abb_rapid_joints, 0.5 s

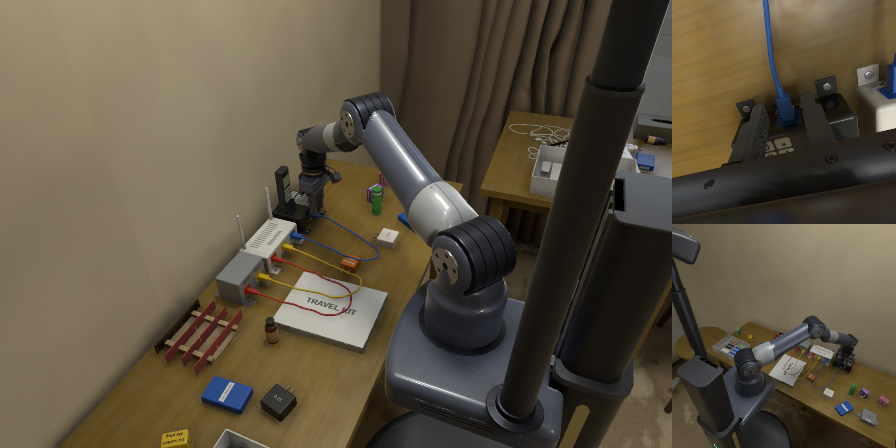R joints 37 76 40 0 64 -37, 570 -380 61, 0 0 -100, 0 100 0, 34. Torso joints 565. Base. Camera -10 667 894, 35 -72 -60, -91 -41 -4
MoveAbsJ [36.9,75.6,40.4,0.4,63.8,-37.1], vmax, fine, tool0;
g_MoveTo 33.7;
Set_torso [564.6];
Set_base [0.0,0.0,0.0];

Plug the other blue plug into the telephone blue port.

MoveAbsJ [38.1,59.5,58.4,0.2,62.2,-38.2], vmax, fine, tool0;
Set_base [0.0,0.1,0.0];
